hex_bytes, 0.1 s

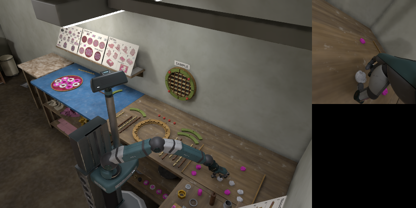R 434 1368 984, 0 100 0, 100 0 1, 30, tips 15 16 107, 16 78 108, 6 43 74. Base. Camera 1393, -1 59 81, 100 1 0

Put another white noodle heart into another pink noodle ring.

7FD810841800800800B04800800800800800800800800800800800800
